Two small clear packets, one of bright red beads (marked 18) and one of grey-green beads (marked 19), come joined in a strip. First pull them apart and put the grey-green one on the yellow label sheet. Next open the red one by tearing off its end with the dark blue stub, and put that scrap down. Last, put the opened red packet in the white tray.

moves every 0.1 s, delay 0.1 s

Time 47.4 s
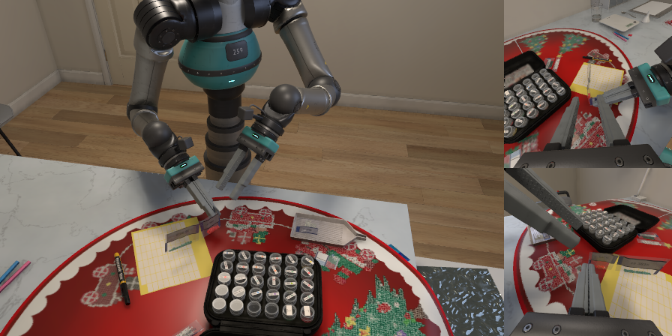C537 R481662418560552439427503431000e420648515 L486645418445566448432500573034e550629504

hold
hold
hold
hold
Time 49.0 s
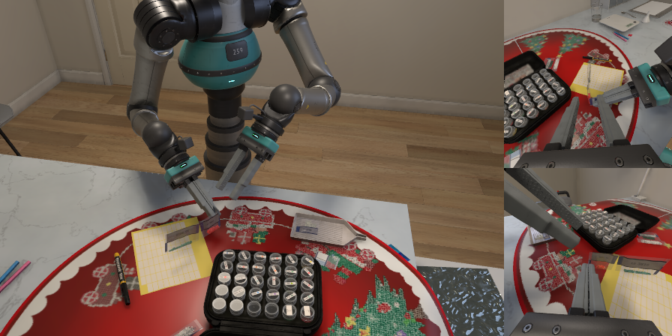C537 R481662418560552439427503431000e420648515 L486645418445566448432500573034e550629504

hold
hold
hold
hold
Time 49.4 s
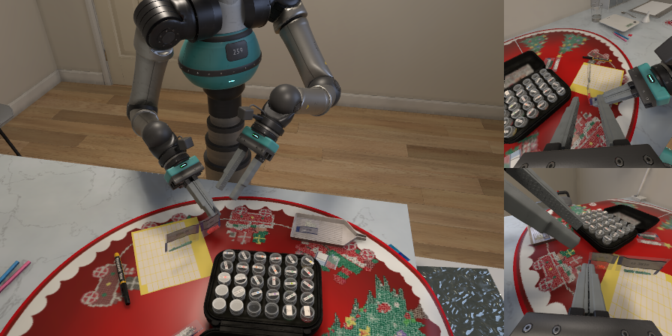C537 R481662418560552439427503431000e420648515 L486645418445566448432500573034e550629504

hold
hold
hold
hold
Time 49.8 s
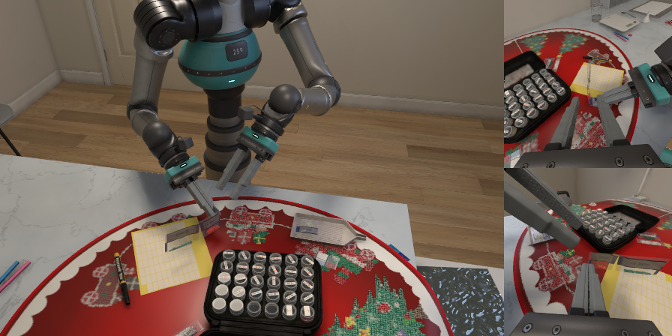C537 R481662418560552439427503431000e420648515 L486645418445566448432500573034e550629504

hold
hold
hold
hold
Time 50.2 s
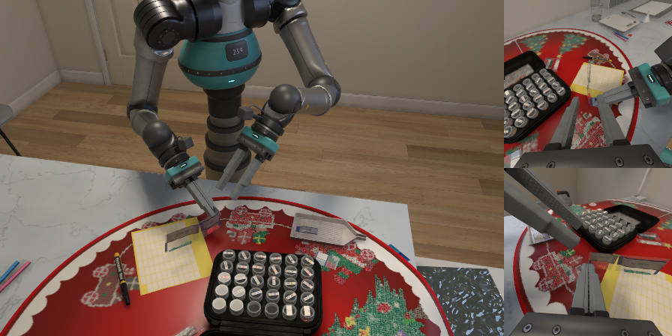C537 R481662418560552439427503431000e420648515 L486645418445566448432500573034e550629504

hold
hold
hold
hold
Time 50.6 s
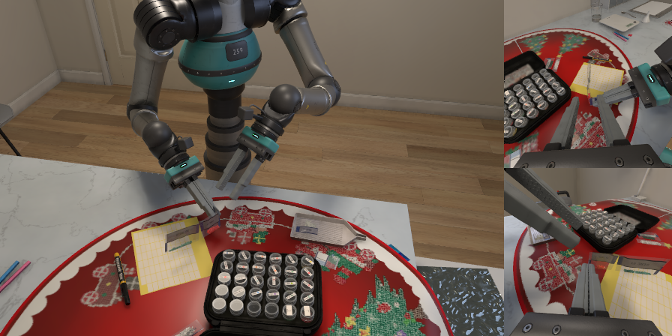C537 R481662418560552439427503431000e420648515 L486645418445566448432500573034e550629504

hold
hold
hold
hold
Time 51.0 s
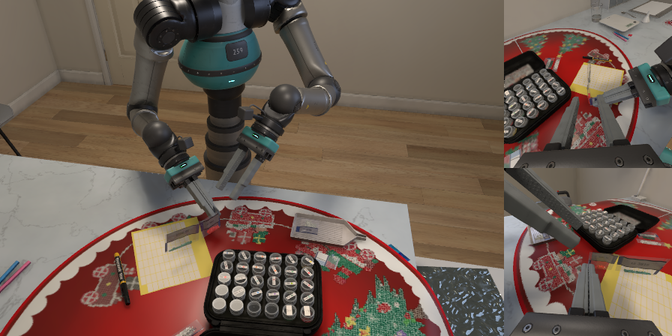C537 R481662418560552439427503431000e420648515 L486645418445566448432500573034e550629504

hold
hold
hold
hold
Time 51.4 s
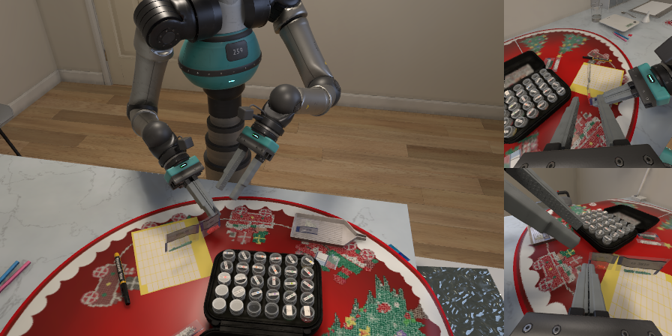C537 R481662418560552439427503431000e420648515 L486645418445566448432500573034e550629504

hold
hold
hold
hold
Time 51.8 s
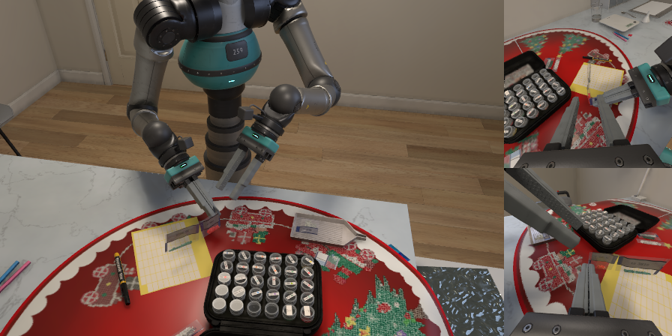C537 R481662418560552439427503431000e420648515 L486645418445566448432500573034e550629504

hold
hold
hold
hold
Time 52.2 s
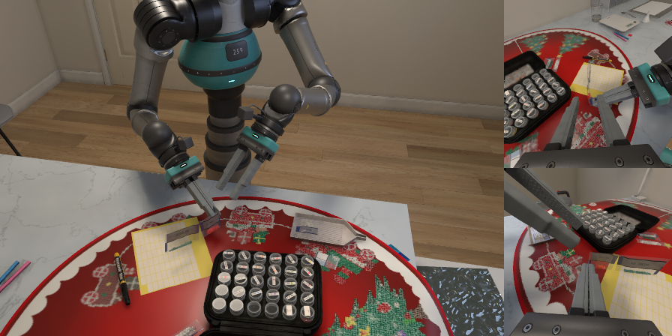C537 R481662418560552439427503431000e420648515 L486645418445566448432500573034e550629504

hold
hold
hold
hold
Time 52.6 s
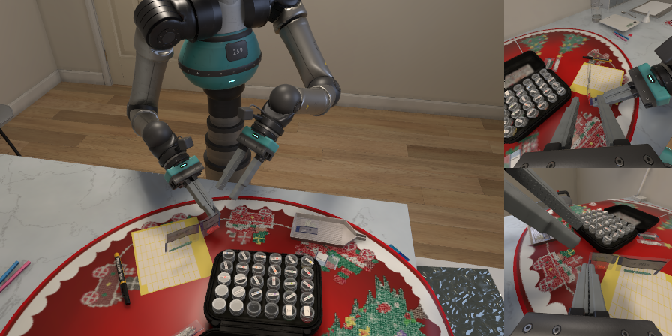C537 R481662418560552439427503431000e420648515 L486645418445566448432500573034e550629504

hold
hold
hold
hold
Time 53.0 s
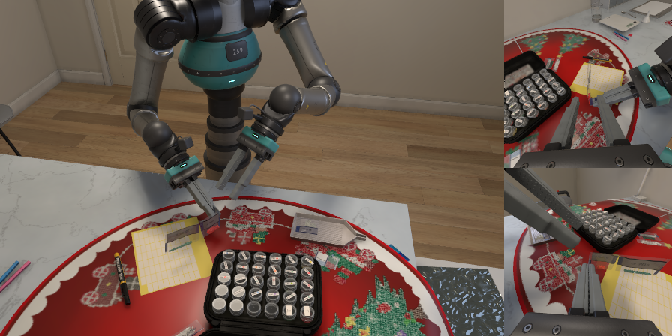C537 R481662418560552439427503431000e420648515 L486645418445566448432500573034e550629504

hold
hold
hold
hold
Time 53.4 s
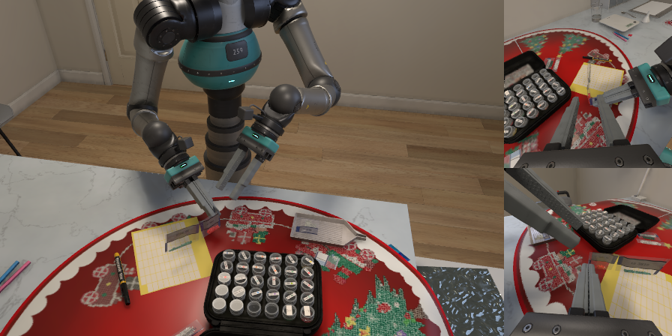C537 R481662418560552439427503431000e420648515 L486645418445566448432500573034e550629504

hold
hold
hold
hold
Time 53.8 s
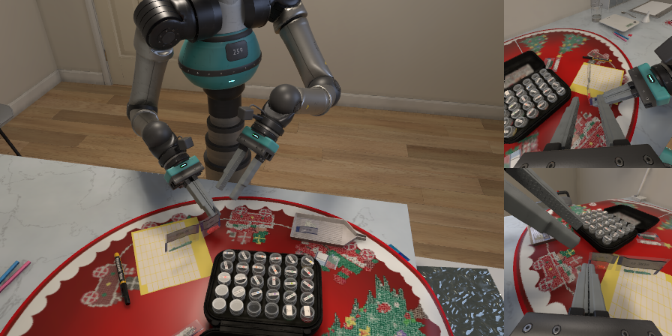C537 R481662418560552439427503431000e420648515 L486645418445566448432500573034e550629504

hold
hold
hold
hold
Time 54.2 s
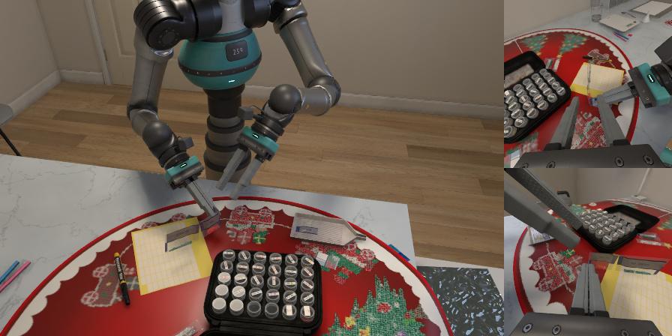C537 R481662418560552439427503431000e420648515 L486645418445566448432500573034e550629504

hold
hold
hold
hold
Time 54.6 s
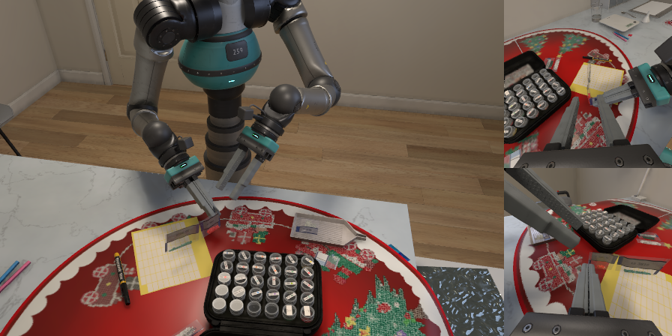C537 R481662418560552439427503431000e420648515 L486645418445566448432500573034e550629504

L495506496501500500482e489505498
L490512491e480509497
L483519485500500501500
L480523482
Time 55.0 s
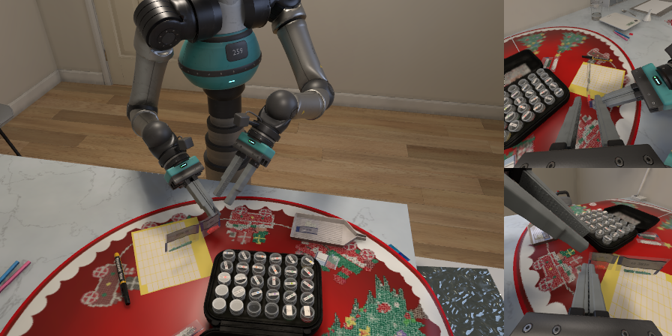C537 R481662418560552439427503431000e420648514 L482650415445566449432499573016e543632503

L482522484
L485517487
L490513490
L492509493
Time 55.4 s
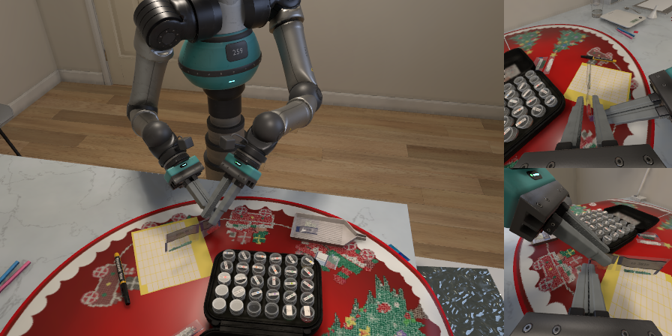C537 R481662418560552439427503431000e420648514 L476658408445566449432499573016e535632500

L496505496
hold
hold
hold
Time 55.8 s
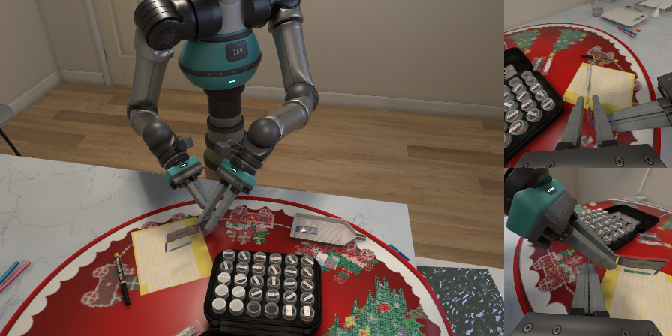C537 R481662418560552439427503431000e420648514 L475660407445566449431499573016e534631499

L500500500500500500496
hold
L500500500500500500497
hold
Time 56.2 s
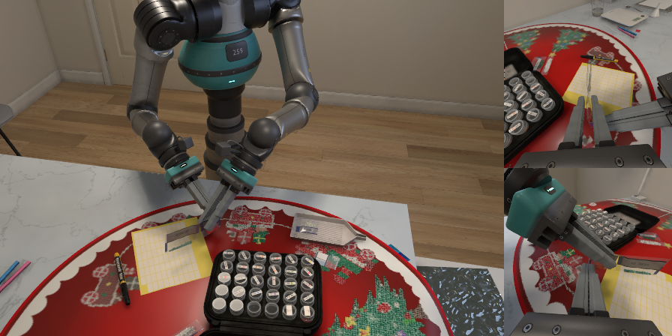C537 R481662418560552439427503431000e420648514 L475660407445566449431499573009e534631499

L500500500500500500497
hold
hold
hold
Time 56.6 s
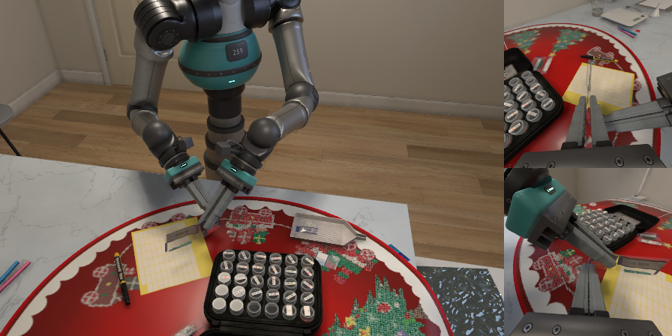C537 R481662418560552439427503431000e420648514 L475660408445566449431499573007e534631499

R500500500500500500515
hold
hold
hold
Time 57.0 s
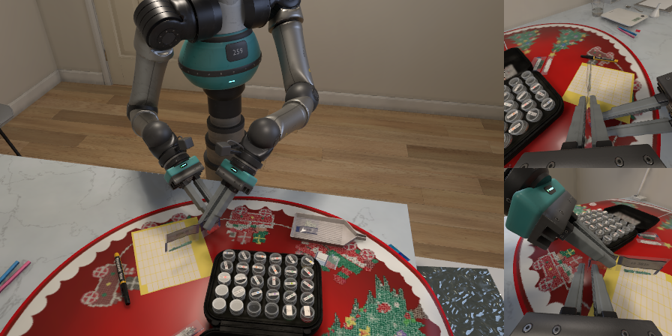C537 R481662418560553439427503431015e420648514 L475660407445566449431499573007e534631499

hold
R497497503
R493493508
R485487510500497500500 L500499500
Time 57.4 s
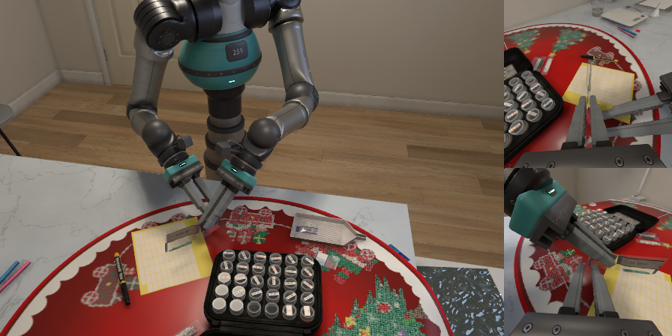C537 R480661419559552439427503431015e420648515 L475660407445566449431499573007e534631499

R479482509500493501500 L500499499500502500500
R479483503501488501500 L500499499
R483487496501484501500 L501499499500502500500
R484489491500482501500 L501499499500503500500
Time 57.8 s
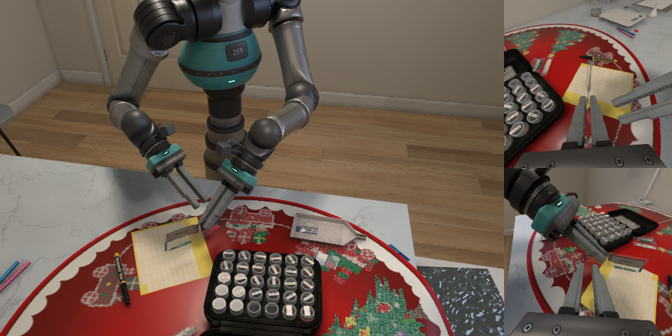C537 R472654421566554448437502422015e408642513 L475659407444566450433499574007e534631498

R484489490500482501500 L501498498499503500500
R486489490500482501500 L500498499499503500500
R487489489500482502500 L500499499500503500500
R489490489501482502500 L500499499500503500500
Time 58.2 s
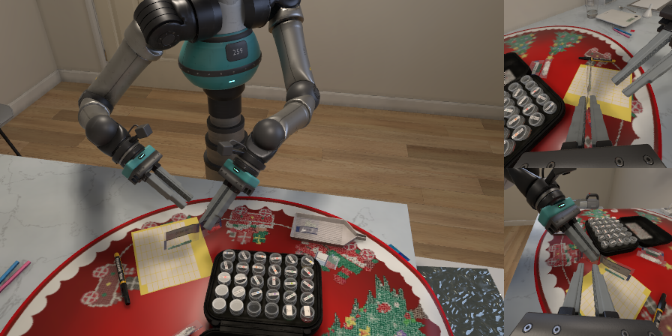C537 R465650417577555467460501408015e395634499 L475659407442566452436500577007e534630498

R490491488500482503500 L500499499500503500500
R491492488500482504500 L501499499500503500500
R492493487500483504500 L501499499
R493494486500483504500 L501499499500502500500
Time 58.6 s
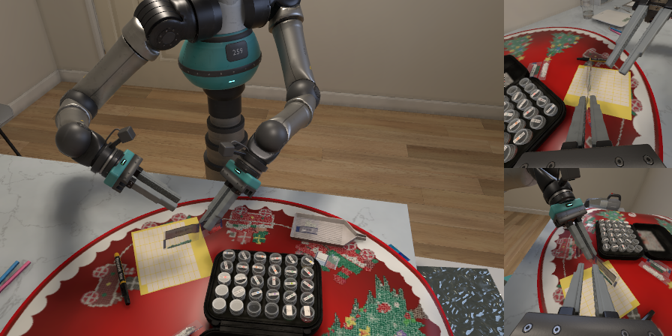C537 R461646412580559489486500401015e391626482 L475658406440565454440500580007e534628496

R494495485499483504500 L500499499500503500500
R494495484499483505500 L500499499
R495495484499483506500 L501499499500502500500
R495496483499483506500 L501499499500502500500
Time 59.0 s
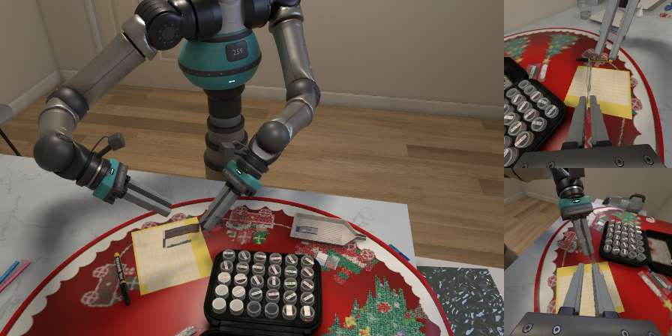C537 R458644404575566511516499401015e393614461 L475658406438566457443500582007e534627495

R495497483500484505500 L501499499500502500500
R495497484499486505500 L500499499
R496498487499488504500 L500499499500501501500
R498498490499490503500
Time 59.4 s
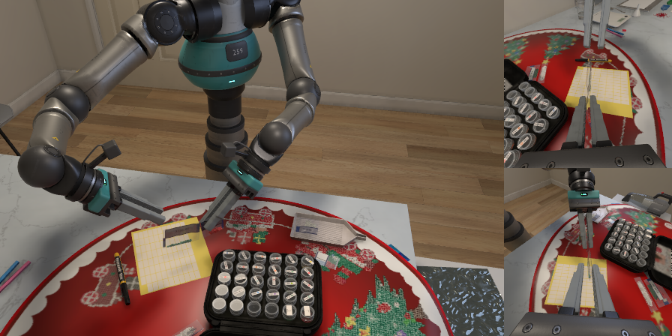C537 R456643398566571526537500407015e402608448 L476657405437565458444500583007e534626494

R499498493500493502500 L500500500500501500500
R499499497500497502500
hold
hold
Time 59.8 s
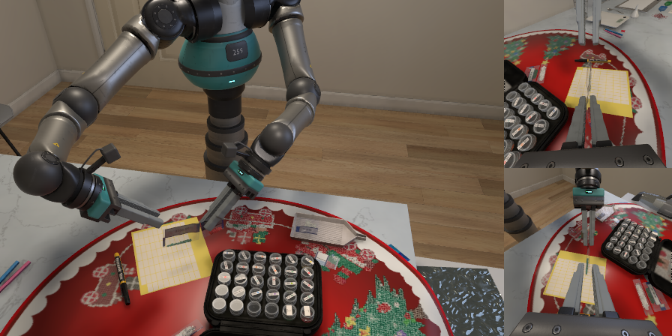C537 R455642396562572530543500410015e407607444 L476657405437565458445500584007e534626494

hold
hold
hold
hold
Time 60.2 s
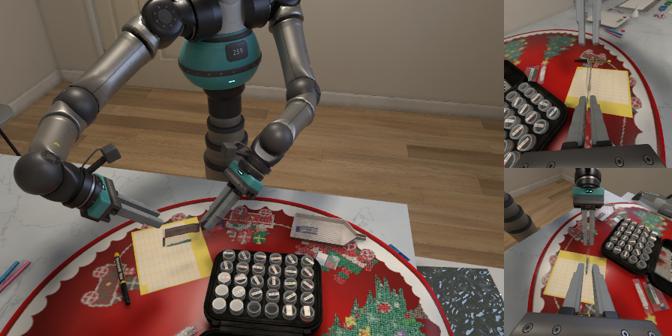C537 R455642396562572530543500410015e406607444 L476657405437565458445500584007e534626494

hold
hold
hold
hold
